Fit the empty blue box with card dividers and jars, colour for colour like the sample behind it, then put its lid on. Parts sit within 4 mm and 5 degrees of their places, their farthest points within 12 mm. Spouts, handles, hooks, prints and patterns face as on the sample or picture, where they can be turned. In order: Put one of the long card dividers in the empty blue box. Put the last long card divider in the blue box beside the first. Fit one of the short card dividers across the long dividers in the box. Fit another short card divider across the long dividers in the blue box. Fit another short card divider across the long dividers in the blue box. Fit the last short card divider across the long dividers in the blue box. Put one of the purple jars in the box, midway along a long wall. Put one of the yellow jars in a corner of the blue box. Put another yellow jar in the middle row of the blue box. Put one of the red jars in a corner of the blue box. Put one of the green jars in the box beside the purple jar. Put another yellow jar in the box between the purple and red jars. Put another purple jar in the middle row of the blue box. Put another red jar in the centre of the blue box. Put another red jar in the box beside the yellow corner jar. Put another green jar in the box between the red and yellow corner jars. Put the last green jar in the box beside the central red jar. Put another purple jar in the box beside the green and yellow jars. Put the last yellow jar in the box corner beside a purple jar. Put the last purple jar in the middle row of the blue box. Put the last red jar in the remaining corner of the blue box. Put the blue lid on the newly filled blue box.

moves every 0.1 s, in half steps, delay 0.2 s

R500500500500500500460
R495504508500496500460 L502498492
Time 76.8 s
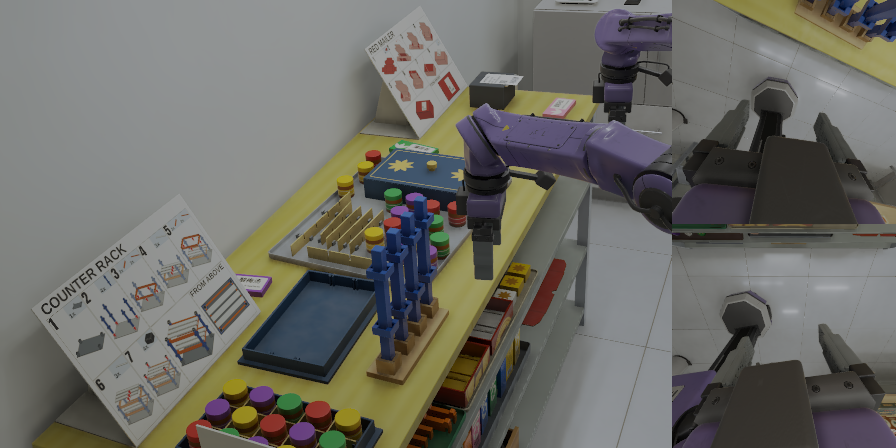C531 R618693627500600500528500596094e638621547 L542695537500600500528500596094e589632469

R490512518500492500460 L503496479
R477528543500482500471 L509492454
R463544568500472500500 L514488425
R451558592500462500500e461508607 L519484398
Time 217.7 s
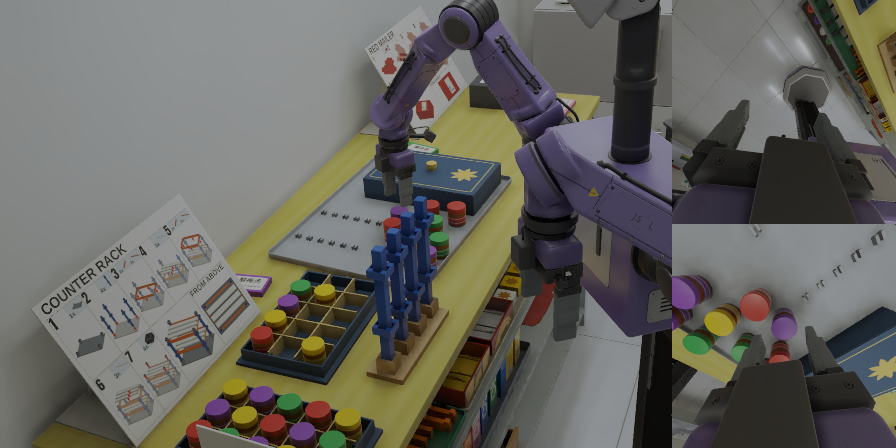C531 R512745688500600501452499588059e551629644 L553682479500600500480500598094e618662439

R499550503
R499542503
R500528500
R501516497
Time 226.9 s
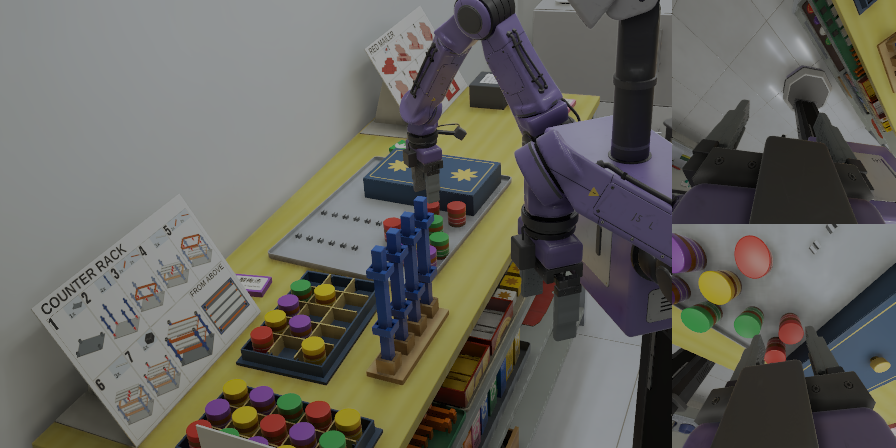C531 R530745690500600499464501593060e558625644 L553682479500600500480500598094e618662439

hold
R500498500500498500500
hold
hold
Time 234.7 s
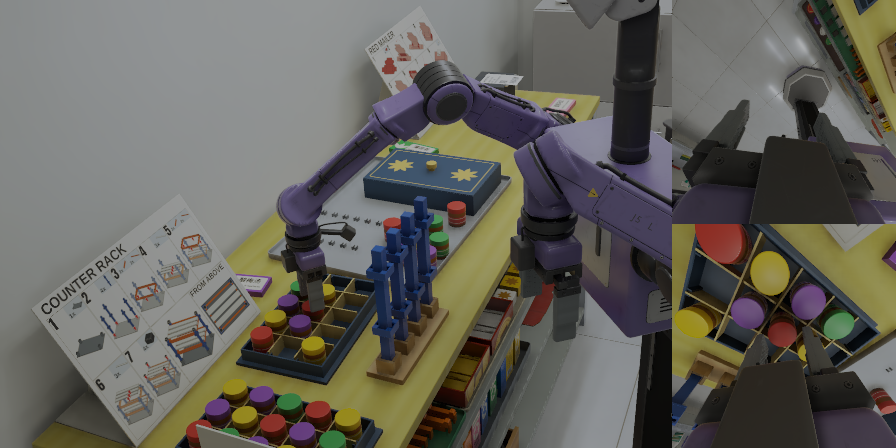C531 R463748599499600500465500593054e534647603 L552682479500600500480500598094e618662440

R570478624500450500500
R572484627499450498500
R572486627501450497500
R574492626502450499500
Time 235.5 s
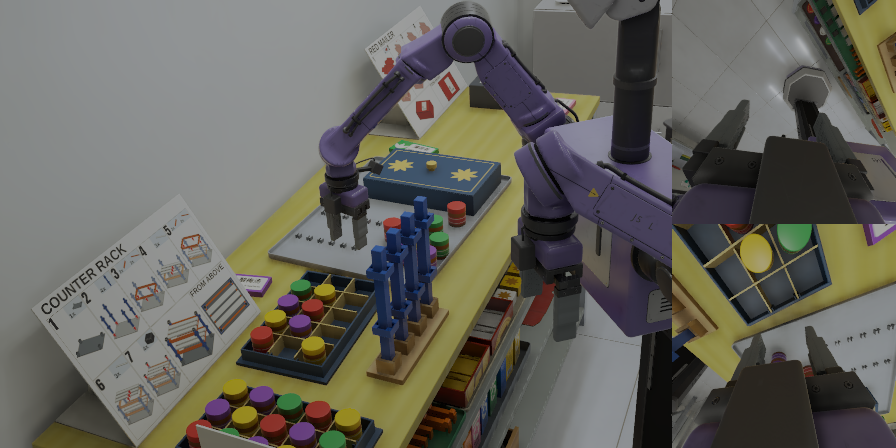C531 R485738635499600500423500564059e548628628 L553682479500600500480500598094e618662439

R572524627500450500500
R570526624500450500500e538504587
R568526616502454499500e532508570
R554520594502462499500e519506542
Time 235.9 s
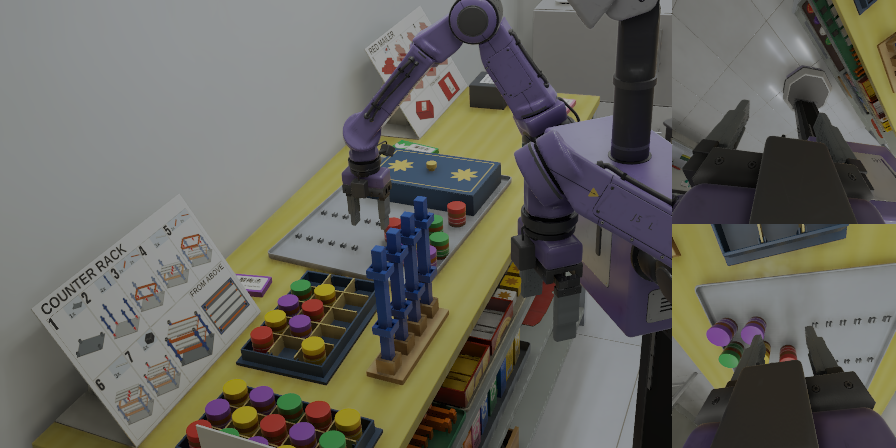C531 R496741656499600499408500540059e555627644 L553682479500600500480500598094e618662439

R538514568502474499500e509504518
R520506539502486499500
hold
hold
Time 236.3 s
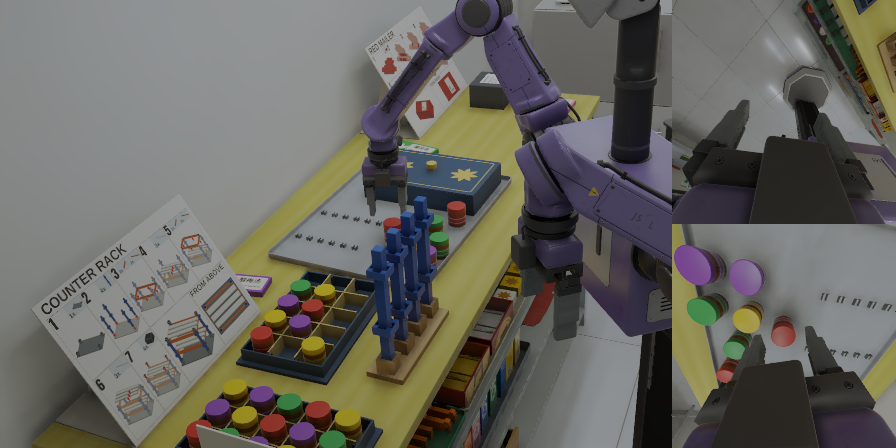C531 R506745673500600499402500518059e560628653 L553682480500600500480500598094e618662439

hold
hold
hold
R501508502
R501520502
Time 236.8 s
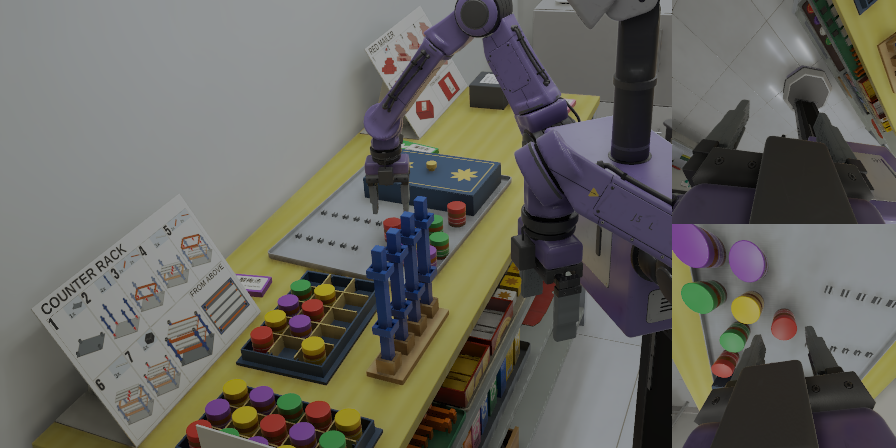C531 R507745675500600500401500515059e559628653 L553682479500600500480500598094e618662440

R501538502
R501552502
R501552502501498502500
R500542500
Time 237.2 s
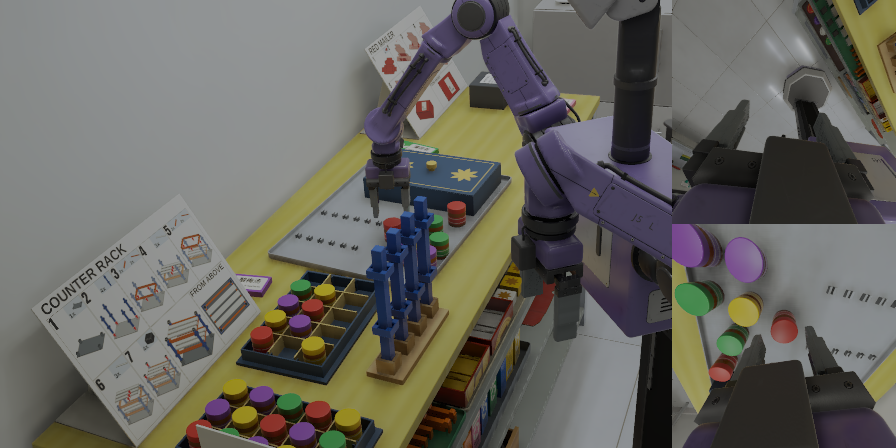C531 R508749675500600500401500515059e558629654 L553682479500600500480500598094e618662440

R500528500
R500516500500500500500
hold
hold
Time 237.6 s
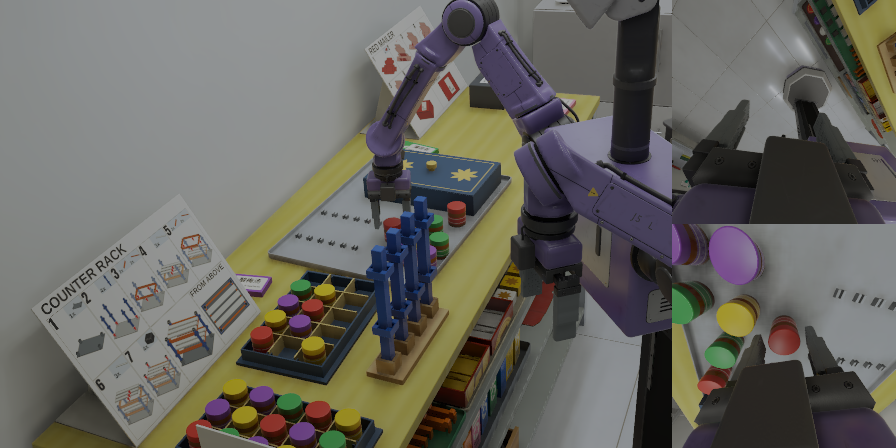C531 R508756675500600500401500514059e553632656 L553682479500600500480500598094e618662440

hold
R502500499500500500460
R502500499500500500460
R502500499500500500460
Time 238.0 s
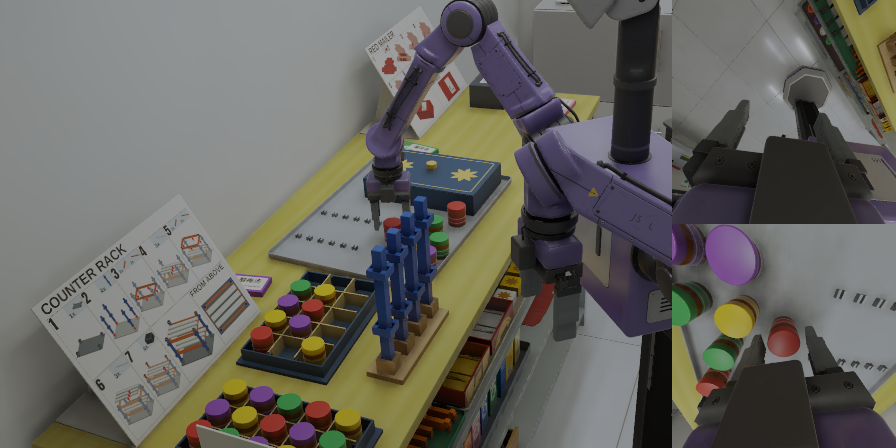C531 R507756675500600500401500515058e553633656 L553682479500600500480500598094e618662440

R500500500500500500490
R500500500500500500490
R500500500500500500490
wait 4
R500488500
R500472500
R499442498
R496420490e538462462
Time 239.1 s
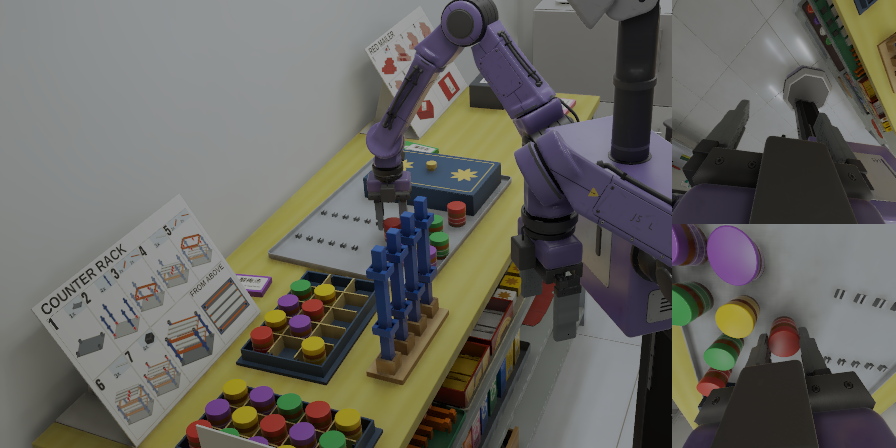C531 R508756675500600500401500515042e553633656 L553682479500600500480500598094e618662440

R487412464500494500500e533458439
R474420429500490500500
R462442398500484500500
R453464380500482500500
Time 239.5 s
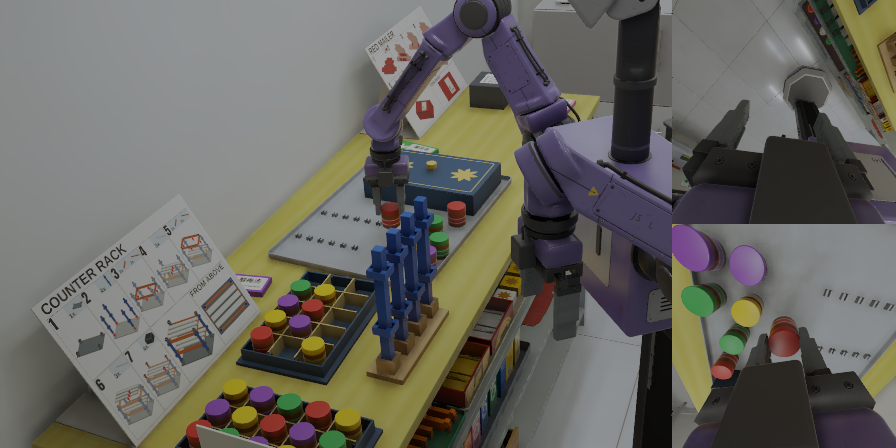C531 R506743672499600500401499513042e558627651 L553682480500600500480500598094e618662440

R452478374500482500500
R450486371500482500500
R452488370499482498500
R450488368497480499500
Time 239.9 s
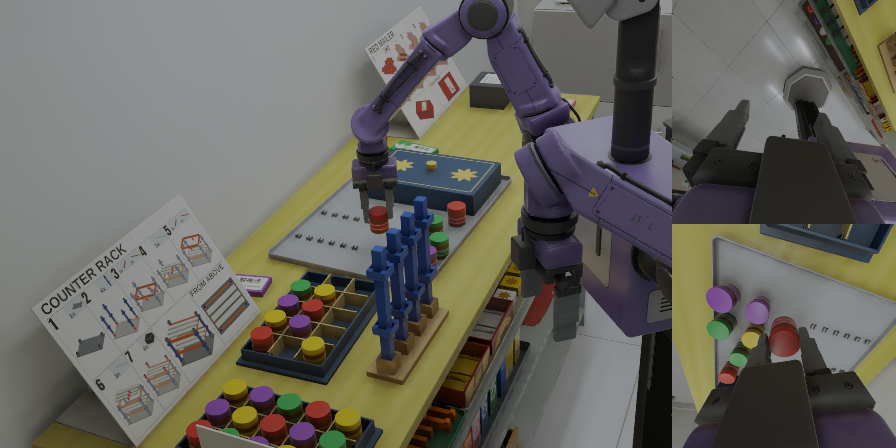C531 R499737654500600501400500504042e559624640 L553682479500600500480500598094e618662440

R450492368498480501500
R448496368498480501500e468514442
R449502369498480501500
R449506369498480501500
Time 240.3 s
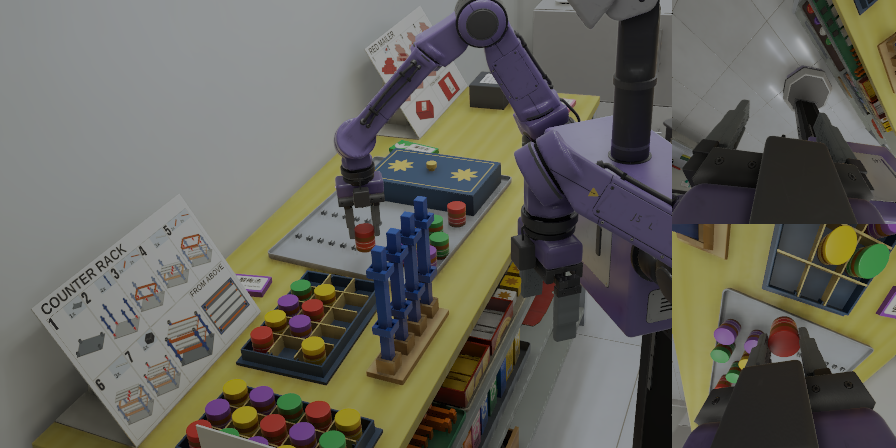C531 R491735632500600501400500493042e555625631 L553682479500600500480500598094e618662440

R450508368498480501500
R450510368498482501500
R450512368498482501500
R449512369498482501500
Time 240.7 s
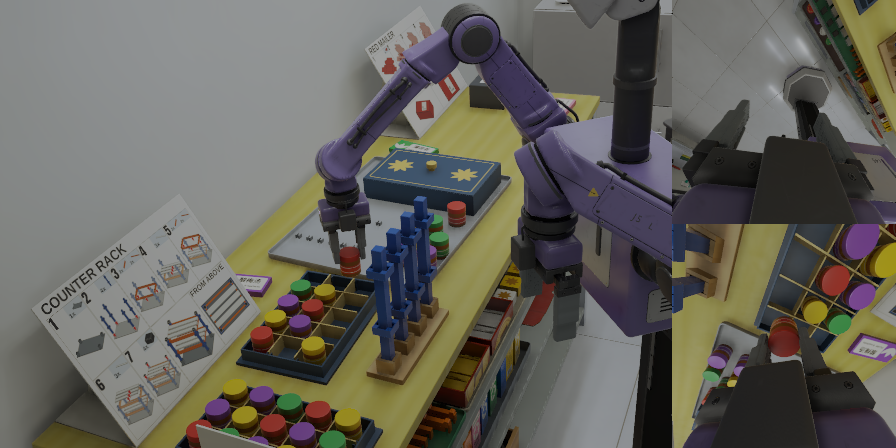C531 R482736611500600500402500481042e548628622 L553682479500600500480500598094e618662439

R449512374500482500500
R453512383500482500500
R463510407498486501500
R475506433498490501500
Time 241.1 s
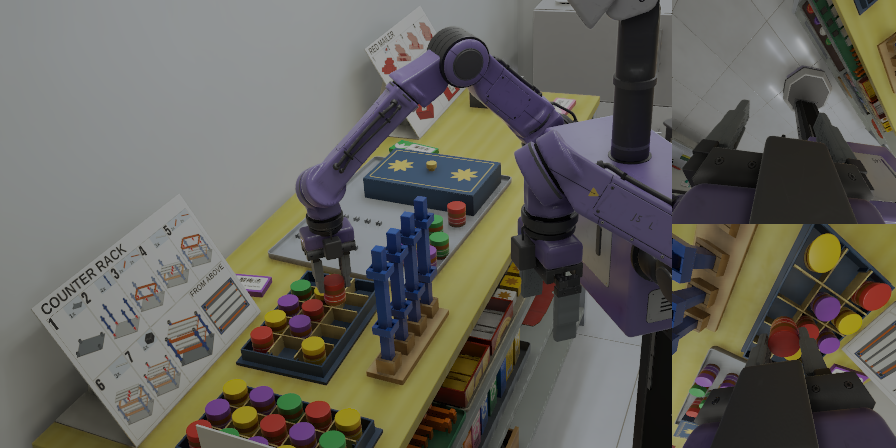C531 R474738590500600501404500471042e541635612 L553682479500600500480500598094e618662439

R487502464
hold
hold
hold
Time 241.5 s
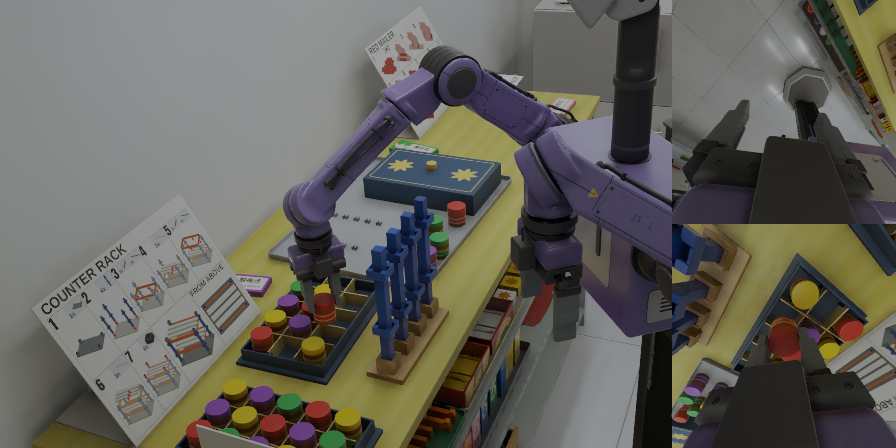C531 R470739579500600500406500466042e537642606 L552682479500600500480500598094e618662439

hold
R498512501
R498526501
R499552503
R500568500
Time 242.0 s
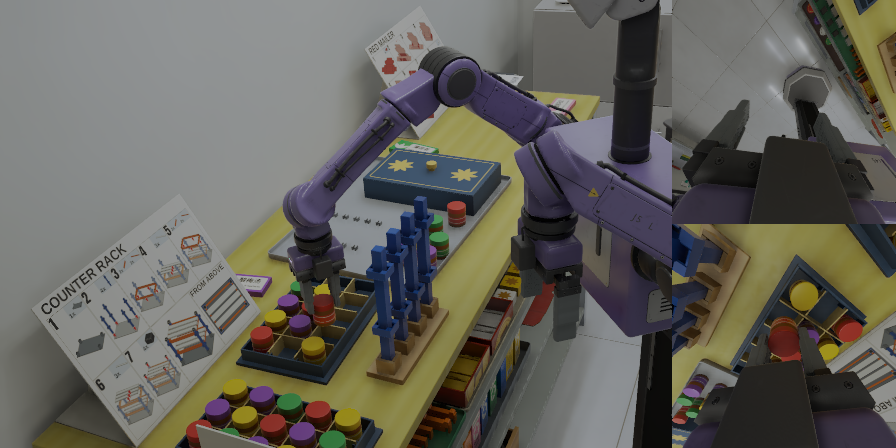C531 R470740579500600500406500466042e537642606 L553682479500600500480500598094e618662439

R501572502
R500560500
R501540502
R502524499500500500511
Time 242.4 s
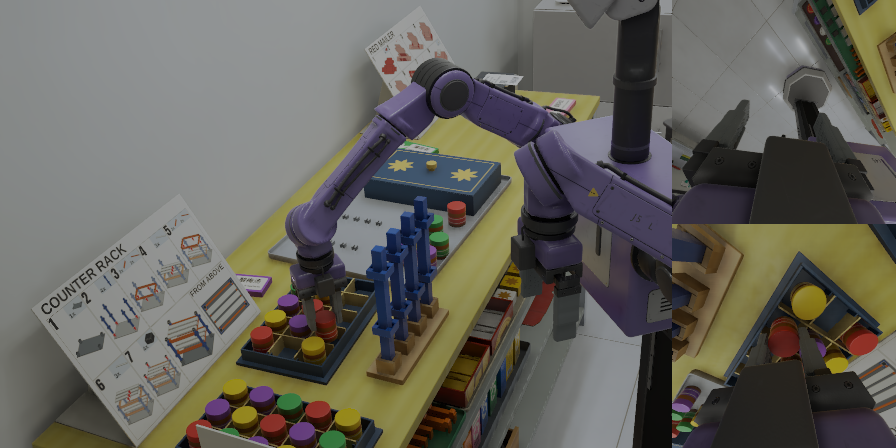C531 R469751579500600500406500466042e533647605 L552682479500600500480500598094e618662439

hold
R500504500
hold
hold
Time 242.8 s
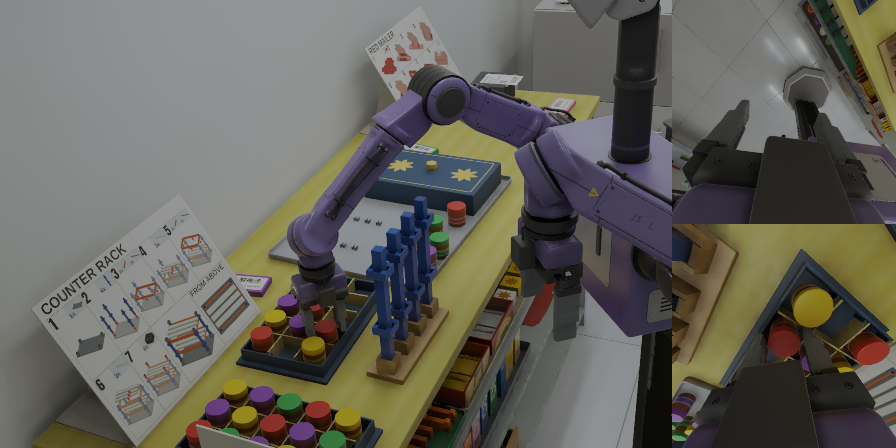C531 R469755579500600500406500466053e531649604 L553682479500600500480500598094e618662439

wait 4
R502486499
R501470502
R506442510
R515422524498498501503
